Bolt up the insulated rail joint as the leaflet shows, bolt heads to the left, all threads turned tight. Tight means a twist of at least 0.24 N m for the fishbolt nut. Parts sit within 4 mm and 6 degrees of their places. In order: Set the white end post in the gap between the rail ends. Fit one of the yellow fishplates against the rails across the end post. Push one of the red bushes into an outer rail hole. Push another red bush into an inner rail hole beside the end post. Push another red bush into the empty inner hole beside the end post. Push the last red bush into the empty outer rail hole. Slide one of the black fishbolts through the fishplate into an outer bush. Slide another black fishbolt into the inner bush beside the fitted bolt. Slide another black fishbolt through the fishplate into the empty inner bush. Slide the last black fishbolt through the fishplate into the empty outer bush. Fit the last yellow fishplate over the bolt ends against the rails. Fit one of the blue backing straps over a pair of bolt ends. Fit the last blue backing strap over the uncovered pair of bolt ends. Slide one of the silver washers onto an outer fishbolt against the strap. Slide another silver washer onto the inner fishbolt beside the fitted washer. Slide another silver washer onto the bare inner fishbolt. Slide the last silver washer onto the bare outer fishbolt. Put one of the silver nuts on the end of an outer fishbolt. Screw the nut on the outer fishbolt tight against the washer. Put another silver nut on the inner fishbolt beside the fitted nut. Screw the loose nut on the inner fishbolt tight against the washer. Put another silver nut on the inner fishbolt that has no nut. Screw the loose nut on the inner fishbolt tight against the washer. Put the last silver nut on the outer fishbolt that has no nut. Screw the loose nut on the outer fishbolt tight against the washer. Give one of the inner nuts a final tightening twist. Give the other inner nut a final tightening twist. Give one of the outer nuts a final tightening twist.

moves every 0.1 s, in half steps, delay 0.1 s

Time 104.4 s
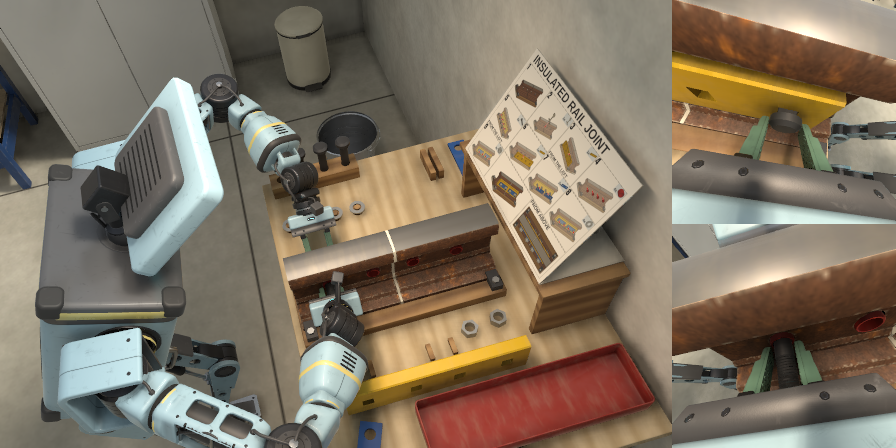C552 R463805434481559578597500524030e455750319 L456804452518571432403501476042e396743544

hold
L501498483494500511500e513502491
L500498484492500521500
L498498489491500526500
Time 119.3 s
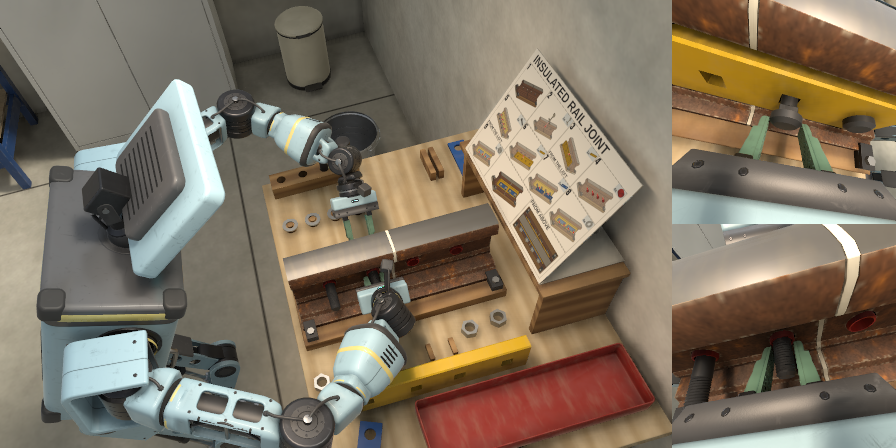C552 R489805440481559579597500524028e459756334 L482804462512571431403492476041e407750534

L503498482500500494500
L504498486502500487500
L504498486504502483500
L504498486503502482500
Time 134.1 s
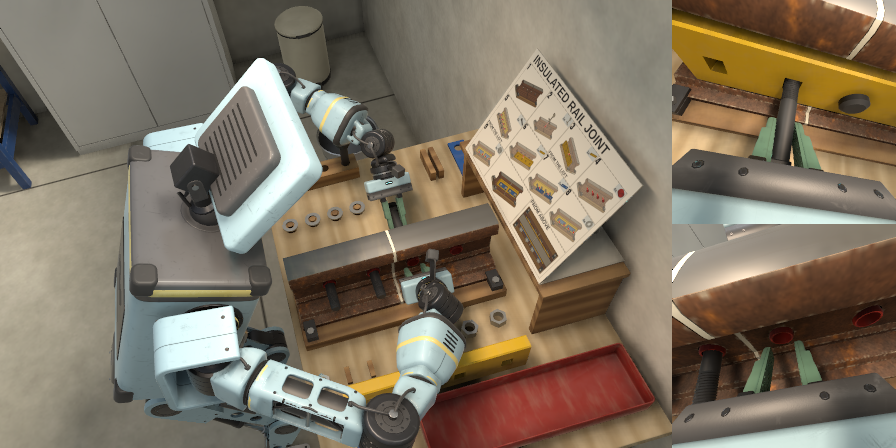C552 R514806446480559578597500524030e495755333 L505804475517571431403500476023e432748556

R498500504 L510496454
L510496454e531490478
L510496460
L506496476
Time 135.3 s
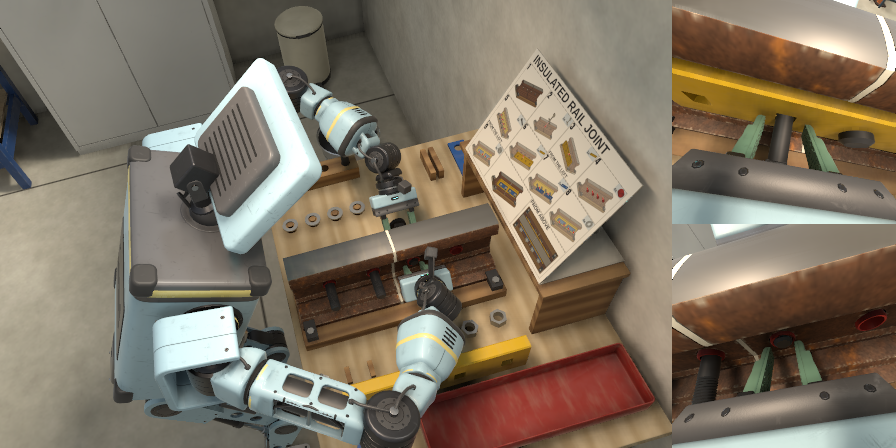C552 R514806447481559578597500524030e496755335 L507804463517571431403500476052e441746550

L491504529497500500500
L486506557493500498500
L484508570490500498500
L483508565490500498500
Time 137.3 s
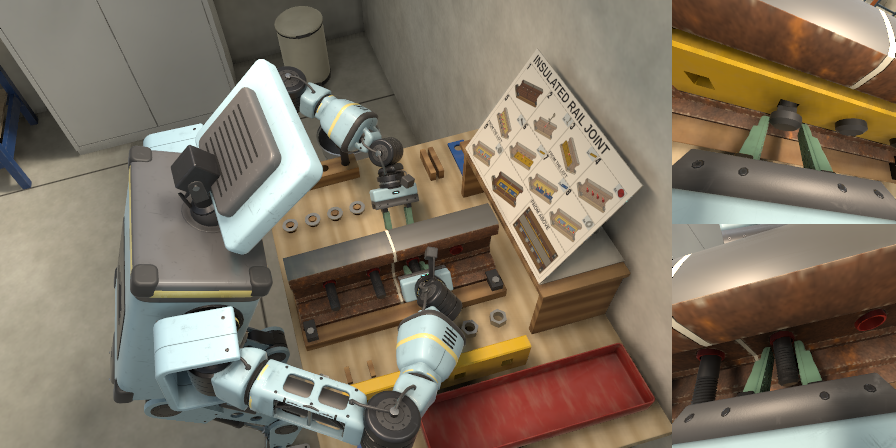C552 R514806447481559578597500524030e496755335 L506804467510571430403490476041e439747551

L501498486501500492500
L502498487502500485500
L502498487503502482500
L504498486503502482500
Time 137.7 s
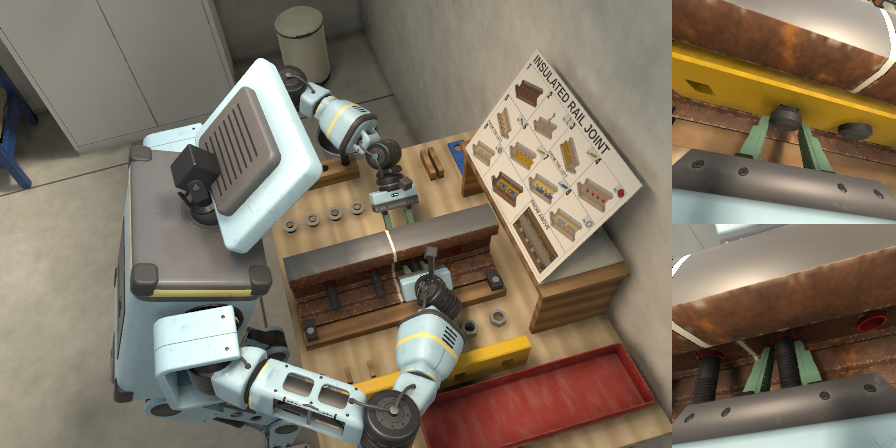C552 R514806447481559578597500524030e496755335 L507804466516571432403498476041e440747550

L502498485501500486500
L503498482501500492500
L503498479497502503500
L502498475495502512500
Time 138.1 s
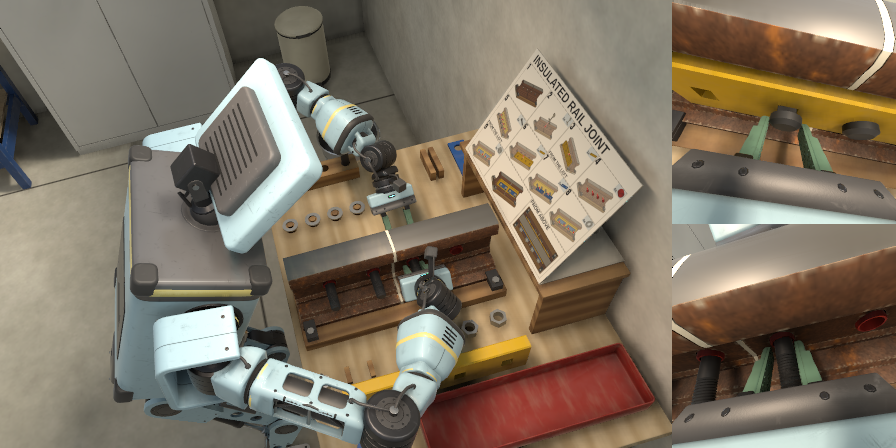C552 R513806447481559578597500524030e496755334 L507804466521572433403507476041e439745551

L502498475494500511500
hold
hold
L500498482494502511500
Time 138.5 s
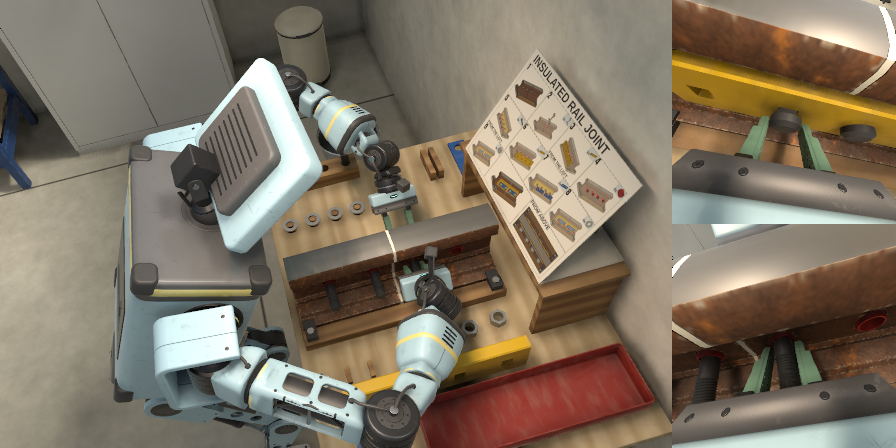C552 R514806447481559578597500524030e496755334 L507804465518572433403501475041e440746550

L498498486490502522500
L496498490490502528500
L496498493491500526500
L498500494495502512500
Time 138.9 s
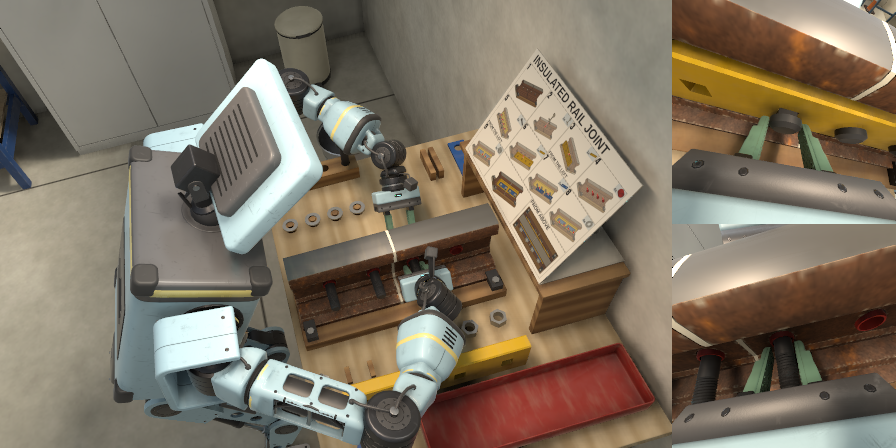C552 R514806447481559578597500524030e496755334 L507804465508571430404487476042e441748549

L499502496499502498500
L499502496502502490500
L499502496504500486500
L500502497504500483500e492488507
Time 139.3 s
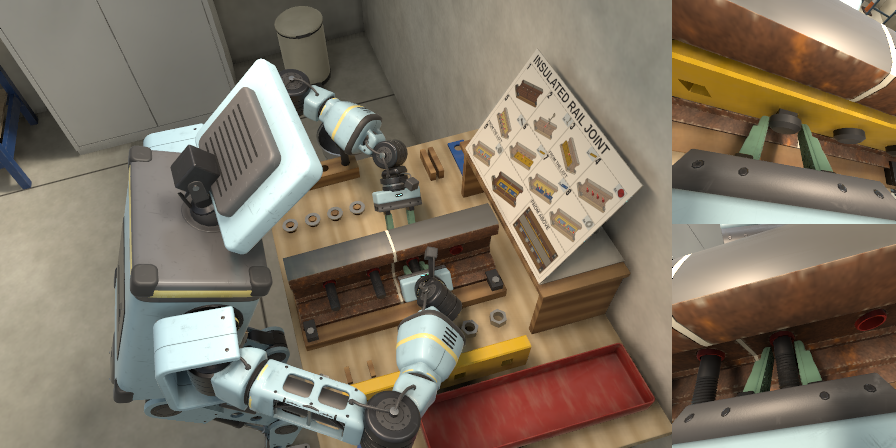C552 R514806447481559578597500524030e496755334 L507804465509571430403489476041e442748549

L500502497504500483500
L500502500504500483500
L500502500504502483500
L500504500504502483500
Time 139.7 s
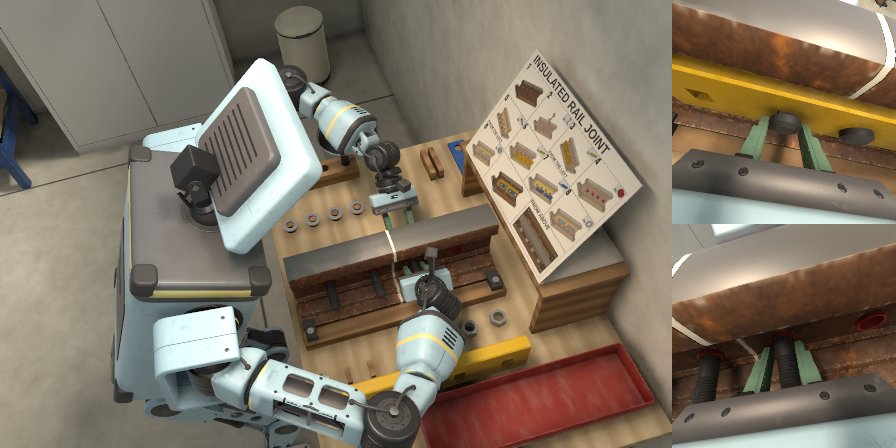C552 R514806447481559578597500524030e496755335 L507804464518571432403502475041e440746550

L500502500505502482500
L500502500506500479500
L499500498504502480500
L497498497502502490500
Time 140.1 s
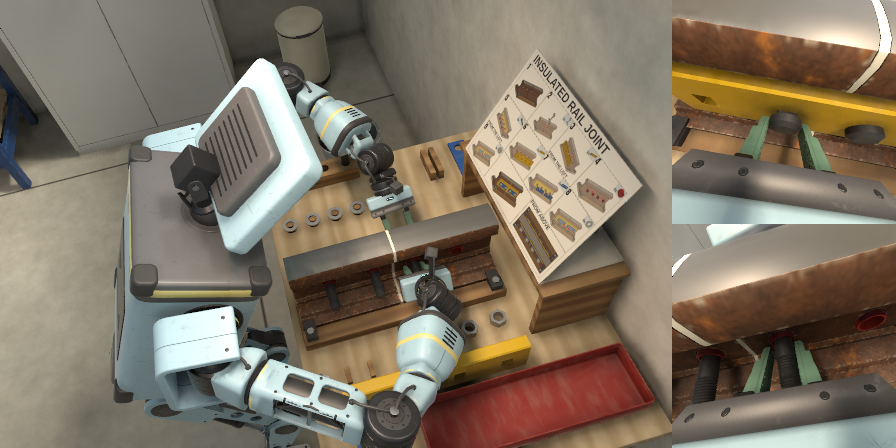C552 R514806447481559578597500524030e496755335 L508804464527570434404514476042e438745551

L498498494500502503500
L499498493496502511500
L498498491496502517500
L498498494495500518500
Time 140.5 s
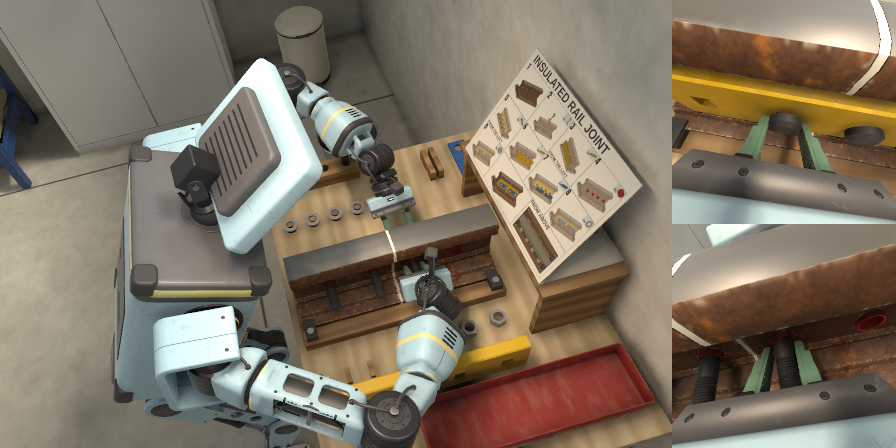C552 R514806447481559578597500524030e496755335 L508804464524570433403511476041e439745551

L499498493495500518500
L498498494
L498498494497500508500
hold
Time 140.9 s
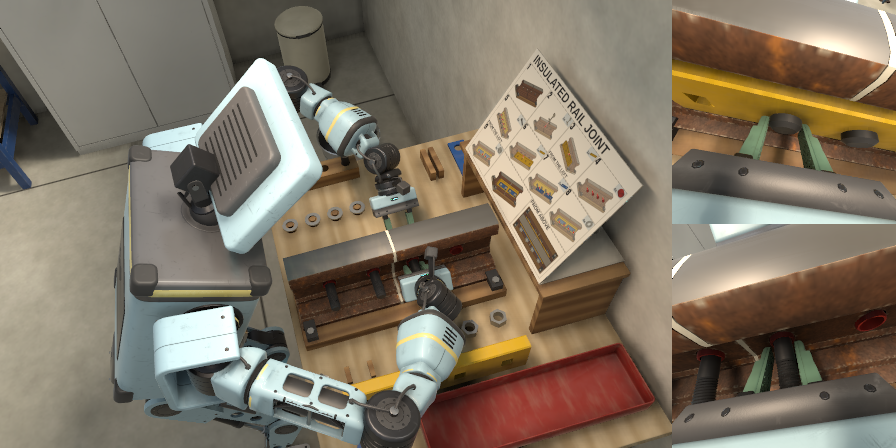C552 R514806447481559578597500524030e496755335 L508804463519571432403503476042e441746550

hold
L500498500500500500500
hold
hold
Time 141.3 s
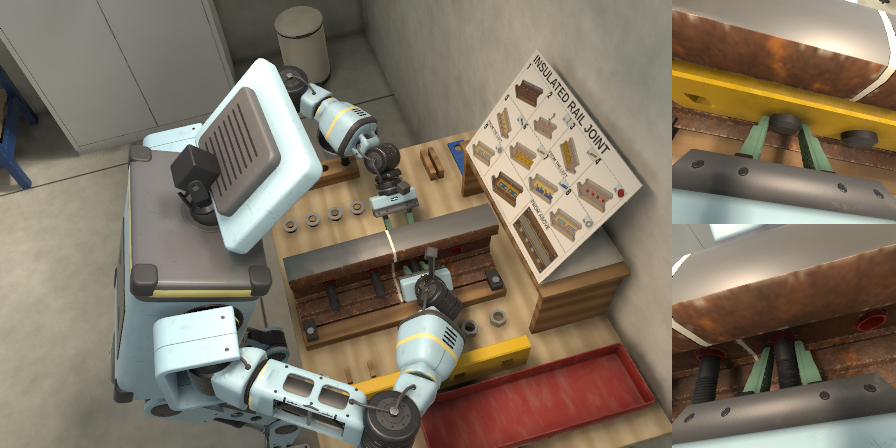C552 R514806447481559578597500524030e496755335 L508804463518571432403503476041e441746550

hold
R500500500500500500510 L499500498500500500513
hold
hold
hold
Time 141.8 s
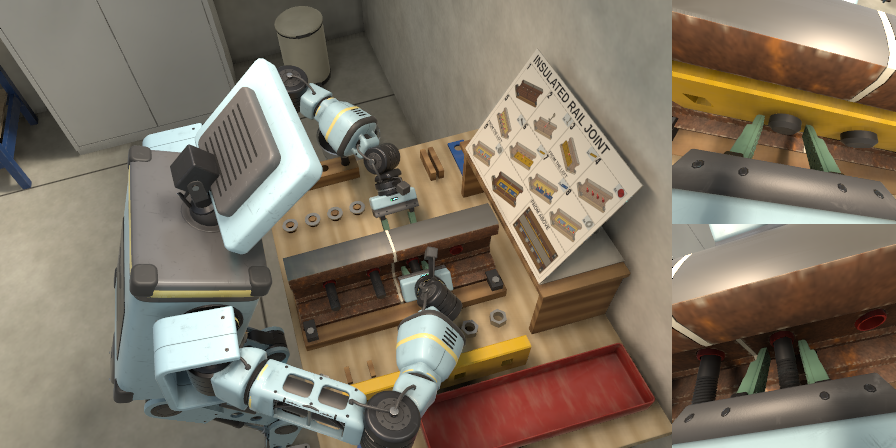C552 R514806447481559578597500524040e496755335 L508804463519571432403503476054e441746550

R500498500 L501500502498500501500
R502480493 L495486518498500504500
R507456483500500500497 L486470539502500506500
R535454485 L475472556519500507500
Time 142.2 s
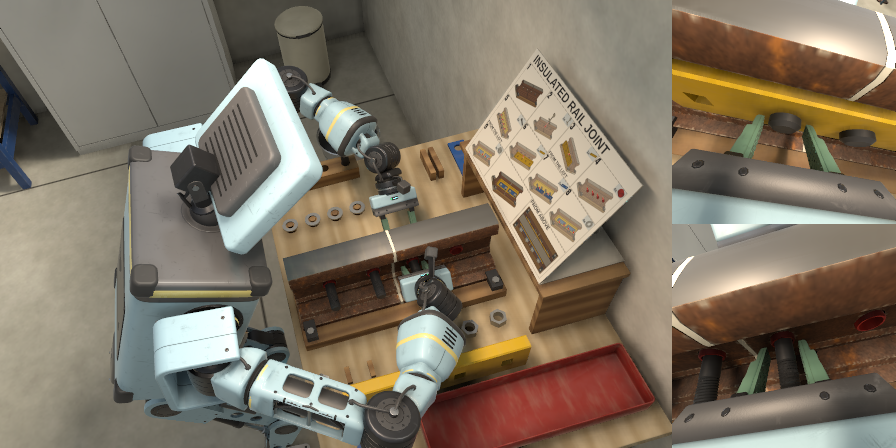C552 R514804446481559578597500524040e495754334 L507803464517571432403501476054e440746550

R570468492500500500494 L466488567539500511496
R594484498 L464498574549500513500
R602492501 L465500576550500515500e492440499
R586504510 L462500575552500513500e498440491
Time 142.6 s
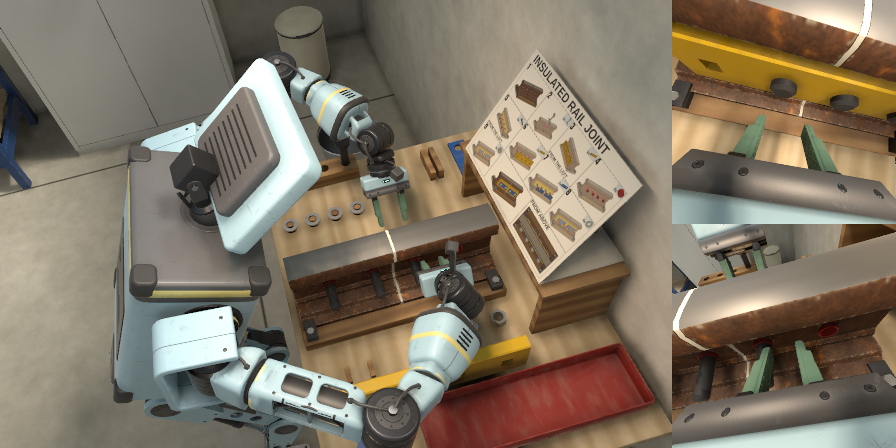C552 R527797444481559578597500524032e497753337 L501799479512586451403500476050e435736553

R561516518 L460498575552500513496e501448489
R532518515 L460498575553500515500e504454486
R511506506502500499497 L462496575553500515500e507458483
L462496575553502515500e508462482
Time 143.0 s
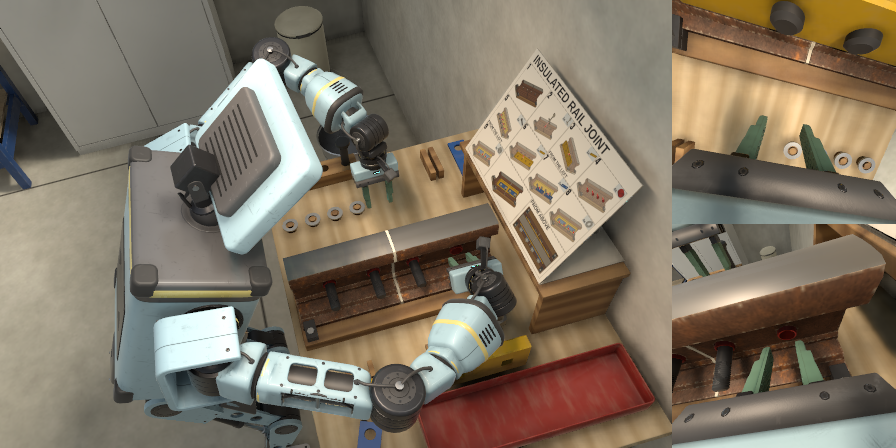C552 R541799446480559579597500524032e499756348 L491799497502600492403500476046e435722551

L462494575553502515497e510466481
L462492575553500515500e511474482
L461490577553500512500e509490489
L461490574553500512500e511498491
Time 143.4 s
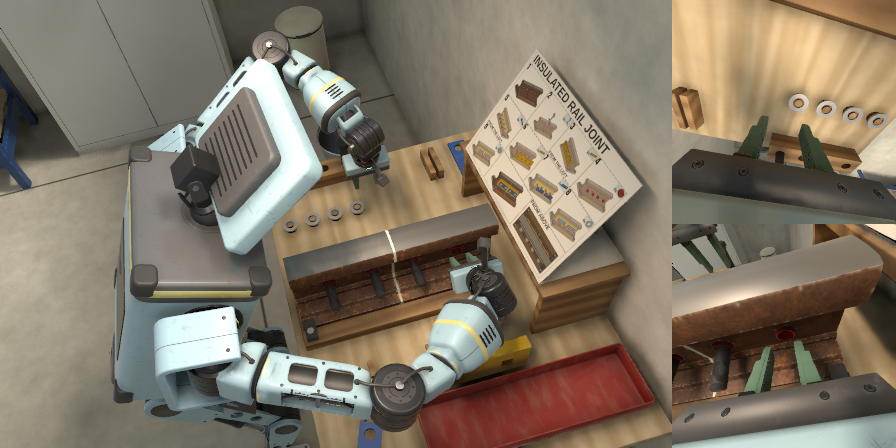C552 R541799446480558579597500524029e499756348 L485798512493597525403500476043e436718548

L461490574553500515497e515492484
L464498577549500513500
L466506577542500511500
L475508554528500508500
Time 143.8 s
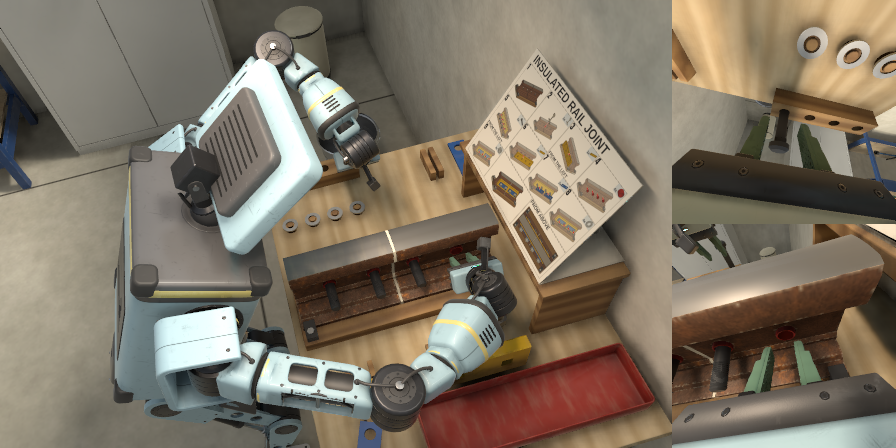C552 R541799446480558579597500524029e499756348 L476796529486579559403500476040e438717546

hold
L498500501
L502500499
L501502502
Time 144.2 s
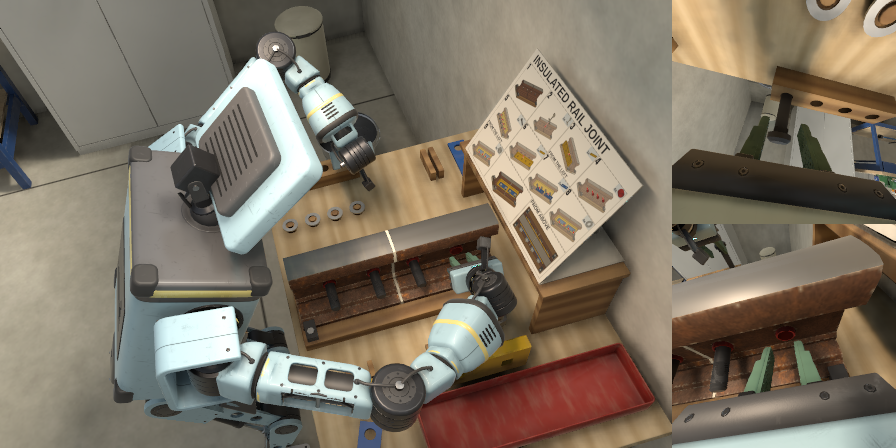C552 R541799446480558579597500524029e499756348 L473797535483571569403500476040e438717547

L496518522501500502500
L488536547
L485542556e471542536
L488538547e472538532
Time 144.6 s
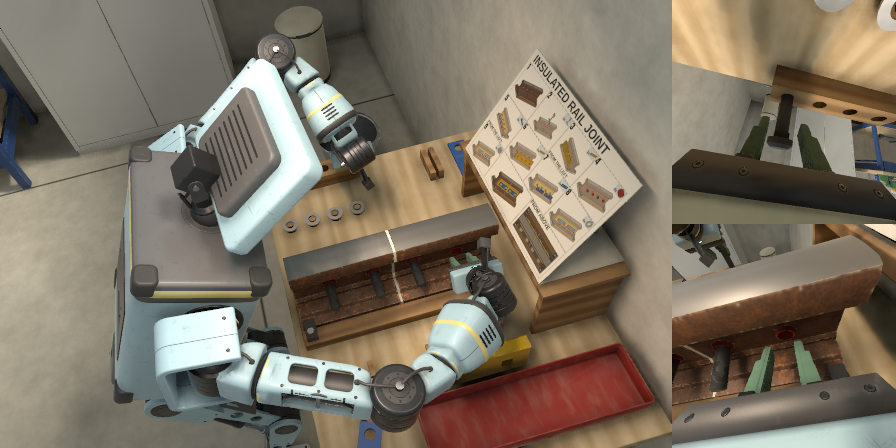C552 R541799446480558579597500524029e499756348 L472800540483570569403500476040e436720549

L490534538e479536524
L492530531e480538523
L496520520e485526516
hold
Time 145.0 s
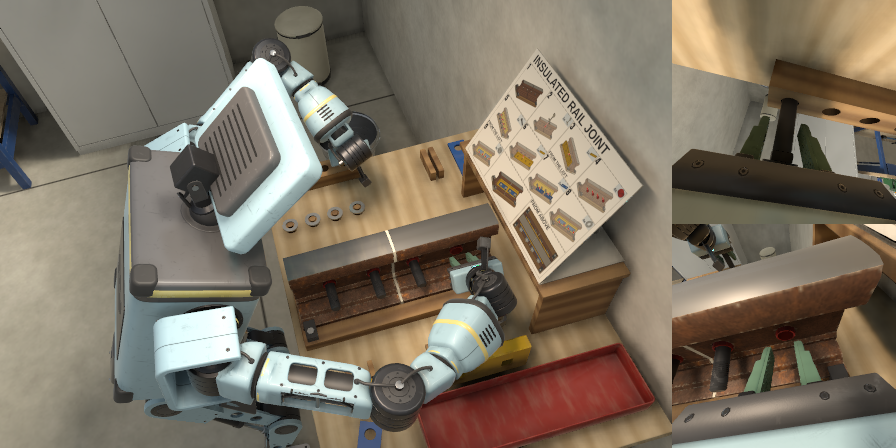C552 R541799446480558579597500524029e499756348 L470808549483571569403500476040e431728555

R500500500
L500498500500500500469
hold
hold
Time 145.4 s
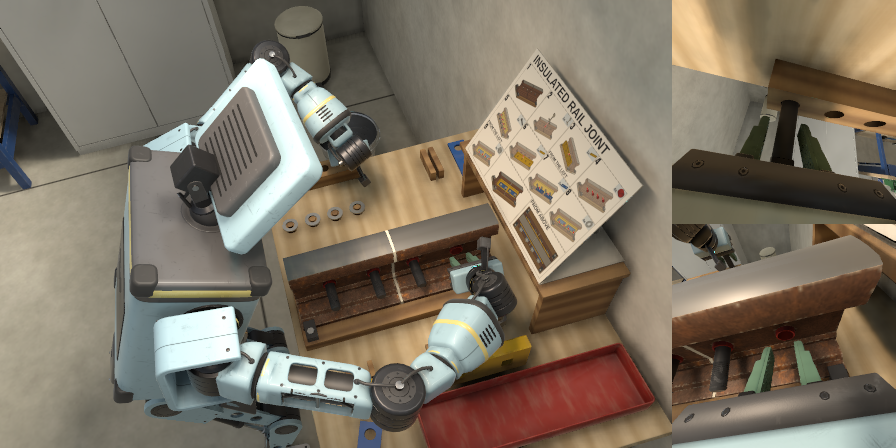C552 R541799446480558579597500524029e499756348 L470809550483571569403500476038e430730556

hold
hold
hold
L502470499
L502440499
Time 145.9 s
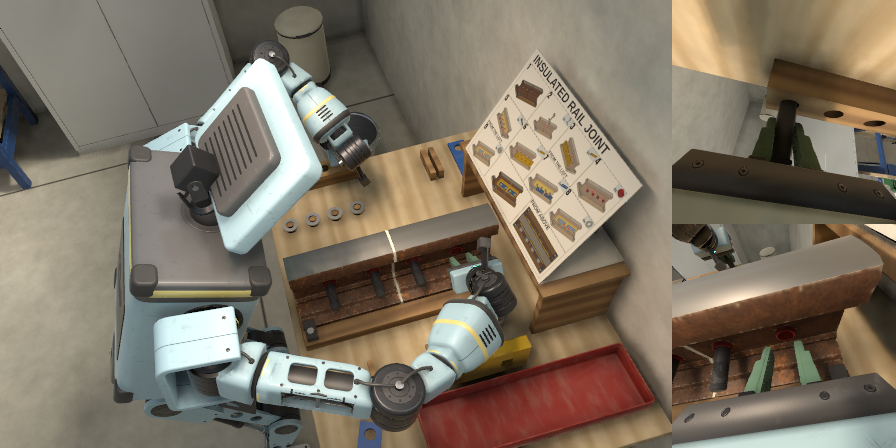C552 R541799446480558579597500524029e499756348 L470809550482571569403499476023e429729556

L502426499
L505428496499500498500
L523440477485500495500
L544460459469500492500
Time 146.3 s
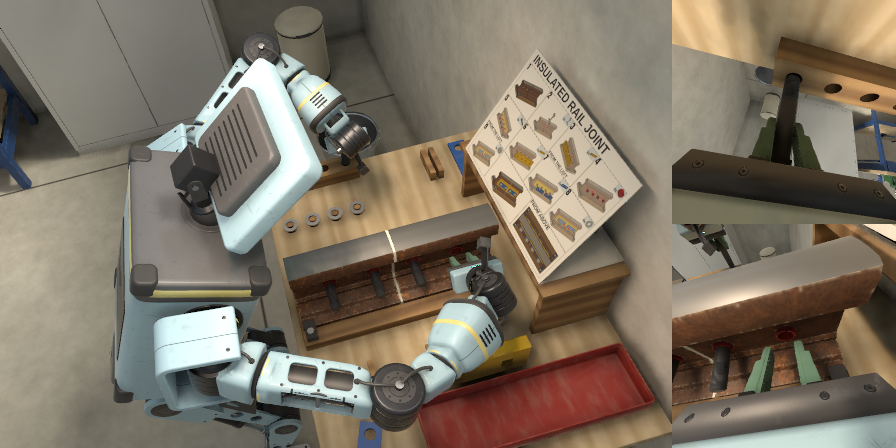C552 R541799446480558579597500524029e499756348 L470796550483571568403500476023e425724557

L559486446458500489500e508492493
L566504439451500487500e513504494
L568512435450500485500e514512495
L568512435450500485500e513514497
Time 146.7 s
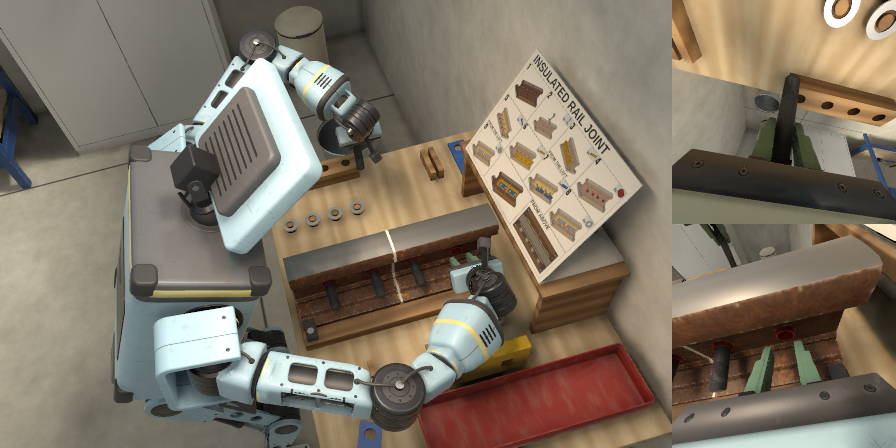C552 R541799446480558579597500524029e499756348 L482792539489589544403499476023e426722556

L568512435448500487500e517520495
L570510434448500487500e520528496
L570508434450500485500e520530496
L570508434450500485500e520530493
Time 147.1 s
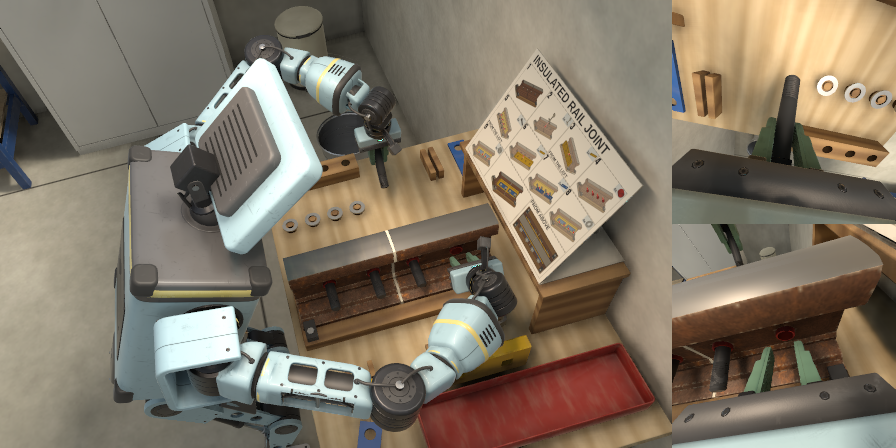C552 R541799446480558579597500524029e499756348 L496795525497600507403499476023e430727555

L570506434448500487500e522538492
L568504435448500487500e525540489
L568504435447498485500
L568506435447498485500
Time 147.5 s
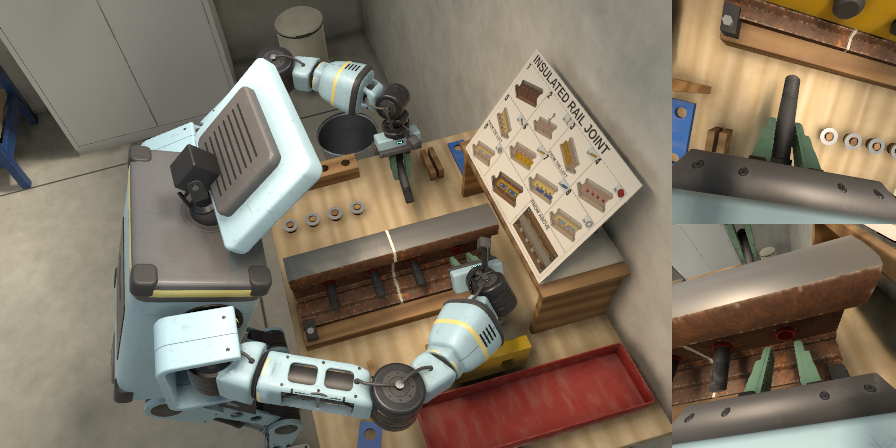C552 R541799446480558579597500524029e499756348 L511797510507595469403499477023e435735553

L569504437450500485500
L565510435454500487500
L548526439468498491500
L526540451483498496500
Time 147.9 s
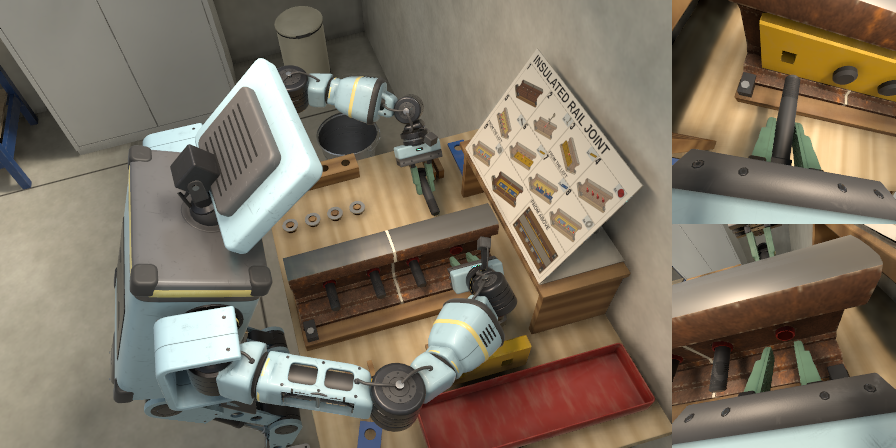C552 R541799446480558579597500524029e499756348 L526798496515576437403500477023e443747548

L510526472
L502508490
hold
hold
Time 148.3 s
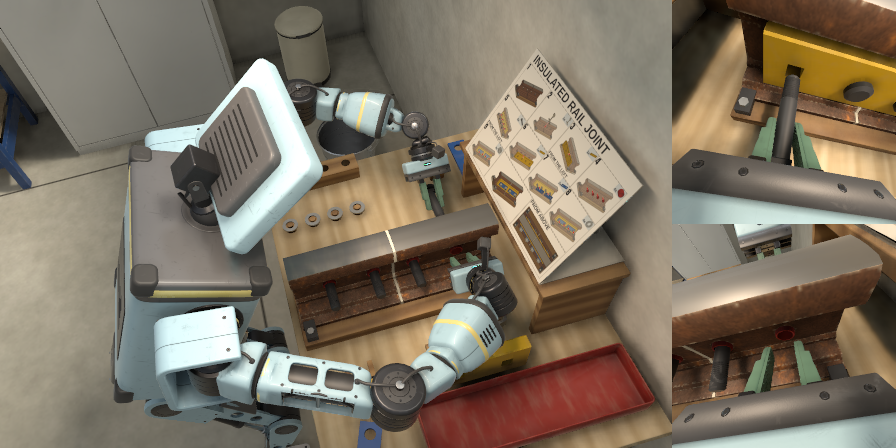C552 R541799446480558579597500524029e499756348 L530804489517571432403500476023e446753544

hold
hold
R498514510 L502498490
R495530518 L504500480
R493536522 L506500476
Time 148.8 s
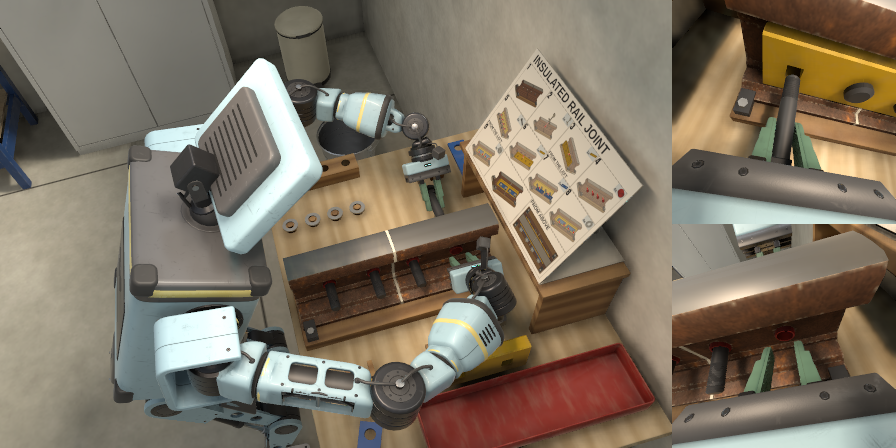C552 R541801448480558579597500525029e499757349 L530804488517571432403500476023e446753544

R496528522 L504498478
R493518522 L506496471
R495508518 L507498462
R498502510 L510498457e518494481
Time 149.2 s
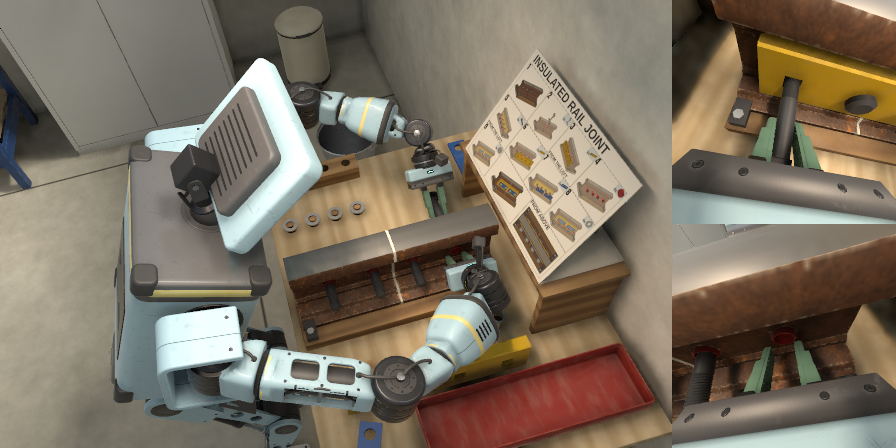C552 R539807453480558579597500524029e499760353 L531805482517571432403500476023e448753542

L511498455e518494479
R498498501 L510498454e520498477
L508498458e517498480
L505498475e511500488
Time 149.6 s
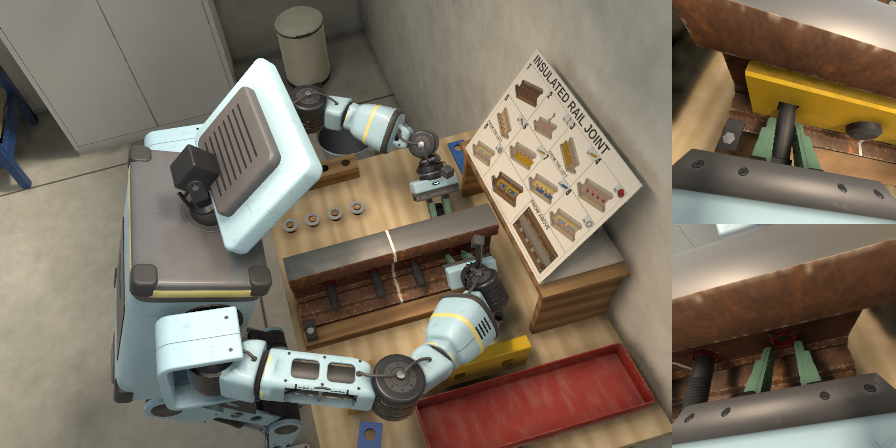C552 R539807453480558579597500524029e499760354 L534805472517571432403500476023e452752537

Le505500496
hold
hold
L497500500500502500529
hold
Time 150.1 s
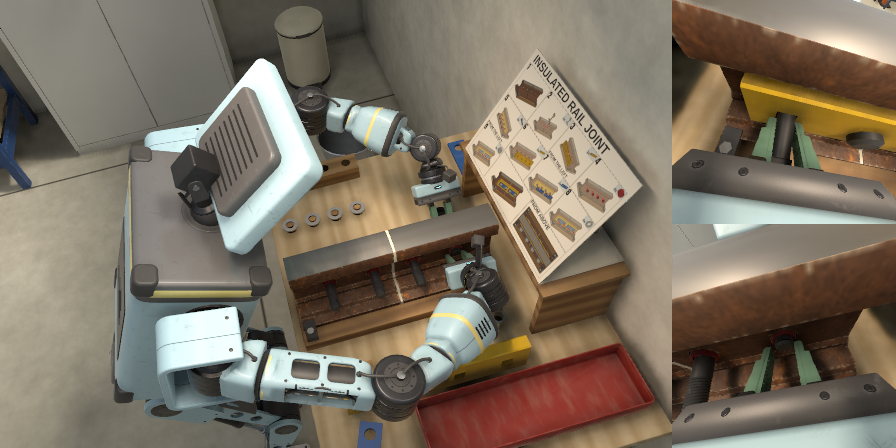C552 R539807453480558579597500524029e499760354 L534805470517571432403500476023e454752536

L498502501500500500500
hold
hold
hold
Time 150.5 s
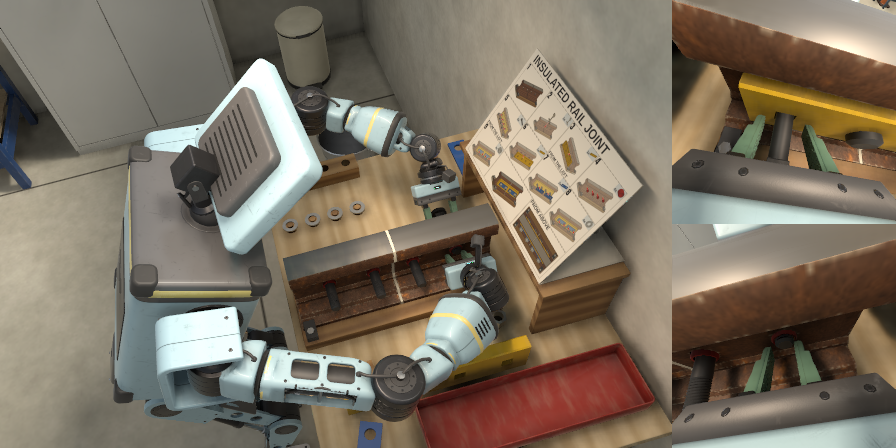C552 R539806453480558579597500524029e499760354 L534805470517571431403500476052e454753535

L496502517497500500500
L490502543493500498500
L486504566490500498500
L482504571490500498500
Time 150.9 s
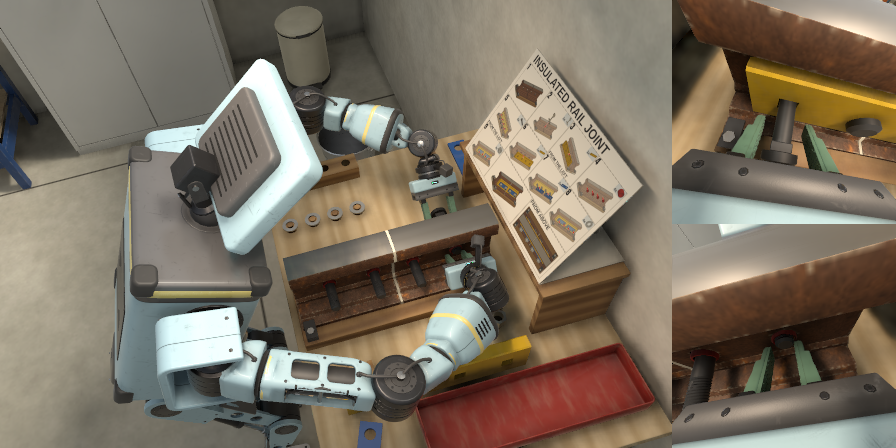C552 R539807453480558579597500524029e499760354 L533805476517568429403500476052e451754538

L486504554493500498500
L494502524
hold
hold
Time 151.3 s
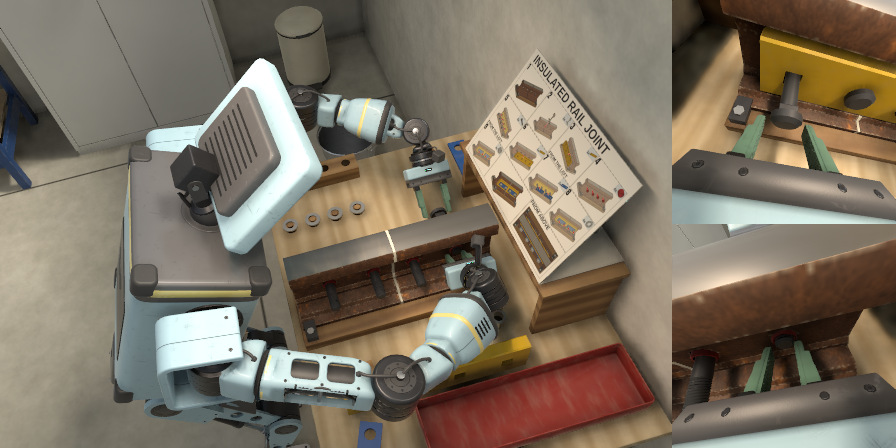C552 R539807453481558579597500524029e499760354 L531806485518565426403500476052e446757543

L500500500500500500475
hold
hold
hold
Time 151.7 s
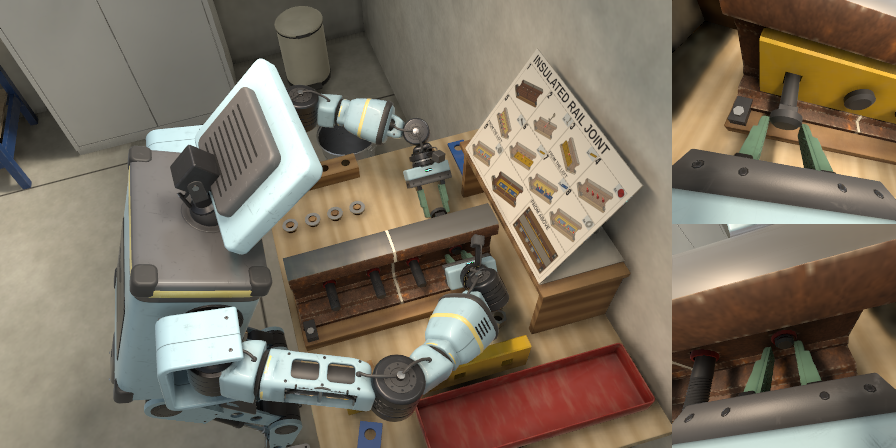C552 R539806453480558579597500524029e499760354 L531806485518565426403500476042e446757543

L502496493503500500500
L504492483510500502500
L508490469511500506500
R498500501500500500500 L510492462506500510500
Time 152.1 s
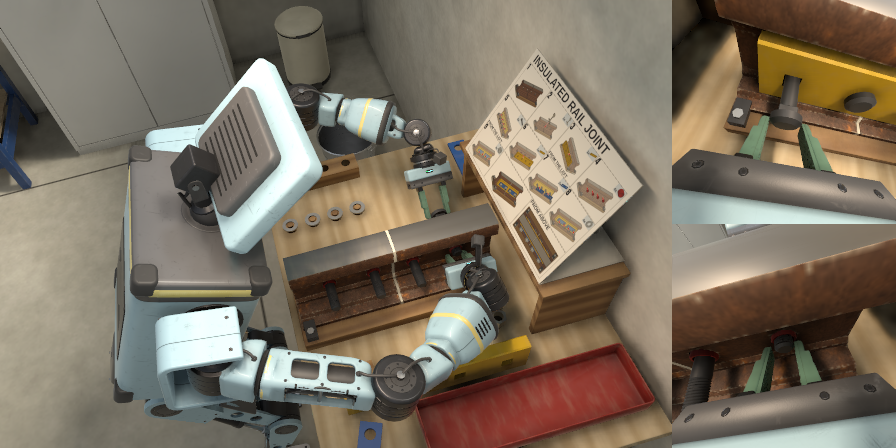C552 R539807453481559579597500524029e499760354 L531805483517569429403500476041e447755542

L508496458502500511500
L510496457498500513500e526492466
R498500501 L508496461495500510500e525494470
L506498471
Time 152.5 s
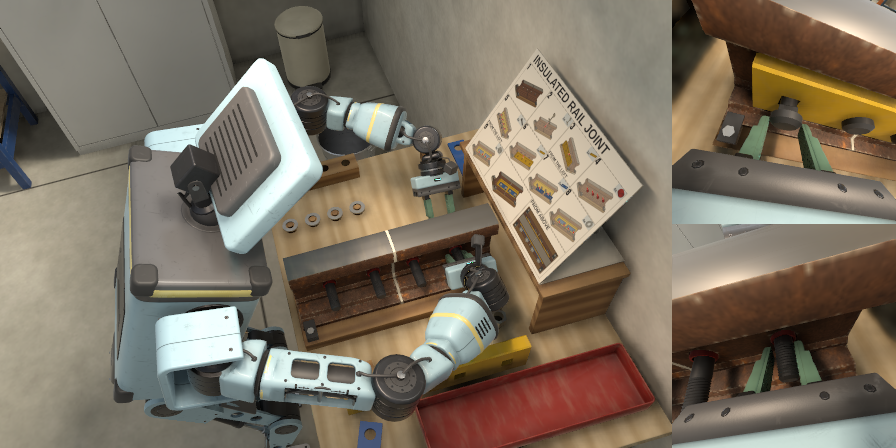C552 R539806453481559579597500524029e499760354 L533804475511571430403491476042e453753536

L503500482500500494500
L502498487502500487500
L502498487504500483500
L502498487503500482500
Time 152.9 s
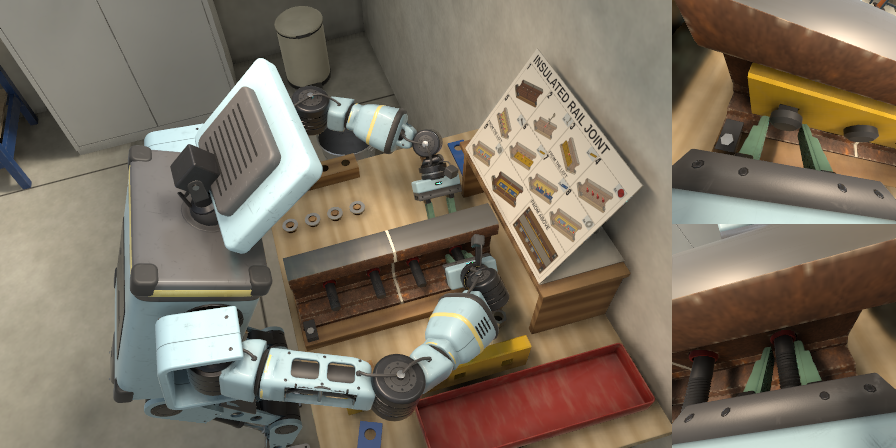C552 R539807453481559579597500524029e499760354 L534804473514571432403496476041e454752535

L501498486501500483500
L502498485501502489500
L500498484499502498500
L499498487497500508500
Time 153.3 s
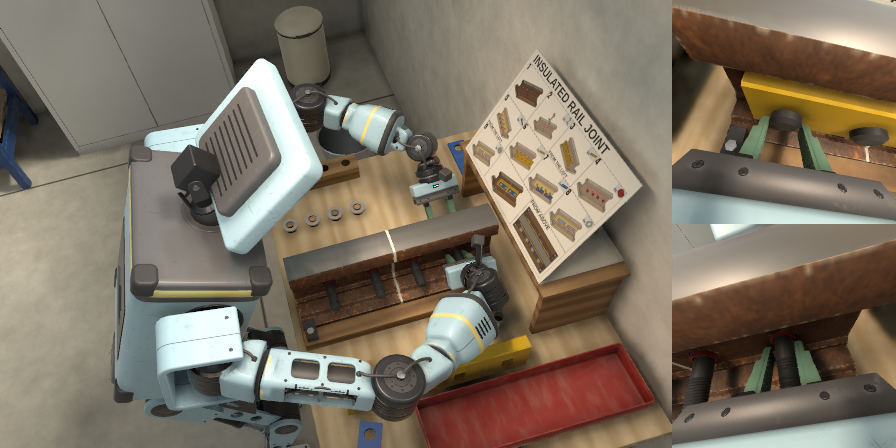C552 R539806453481559579597500524029e499760354 L535804471521571433403506476041e452752538

L498498489495500512500
hold
hold
R498500501500500500511 L499498490497502505513
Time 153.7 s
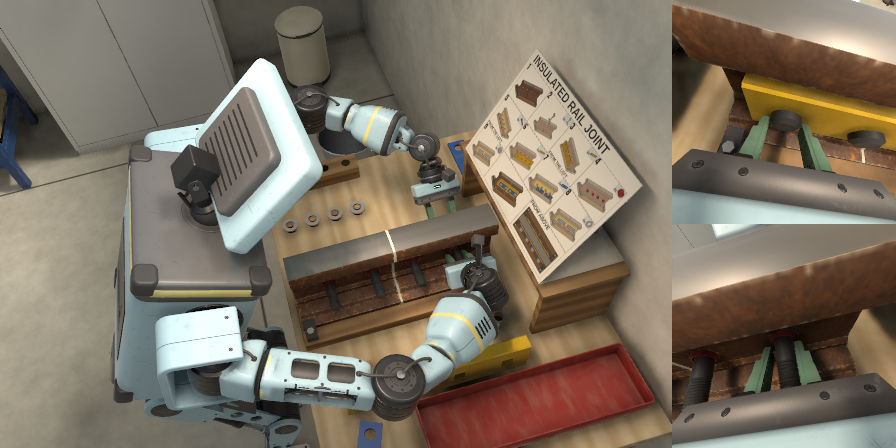C552 R539806453481559579597500524029e499760354 L535804470518571432403502476041e453752536

hold
hold
hold
R502496496 L498498501
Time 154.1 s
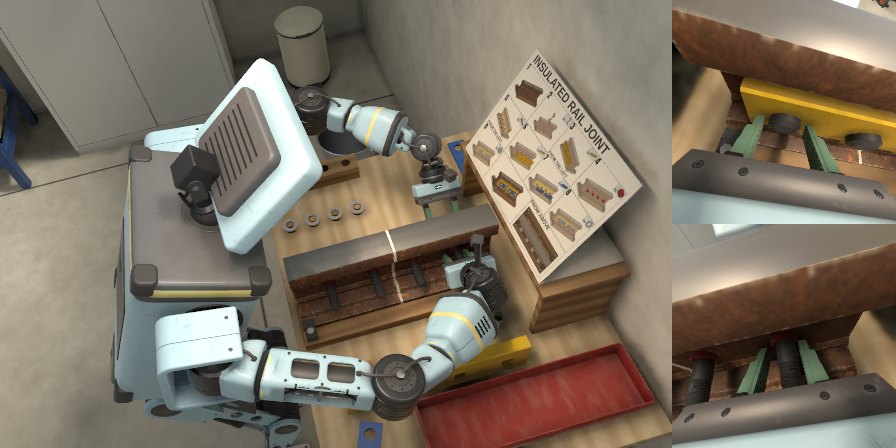C552 R539806454481559579597500524040e499760354 L534804469516571431403500477055e454752535

R501470486500500503500 L490482519
R499442472501502507506e502464469 L477462541
R482434455501508523500 L449444548
R463440439501512541511 L419434539
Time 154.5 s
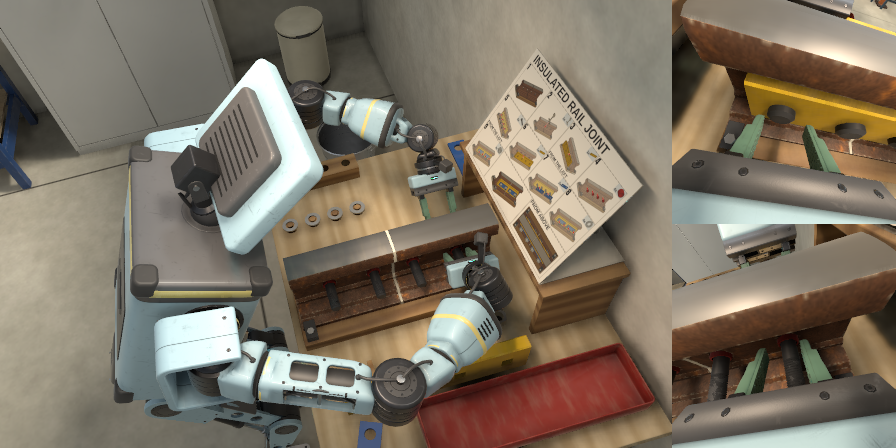C552 R539798449479557579597504522046e499756351 L531798475516571431403500477055e451750539

R455446430504514550500 L403432532
R455448430505516551509 L400430529500500500500
R454452432505516554500 L397432529e413464558
R455450433505514554509 L399432530e410462549
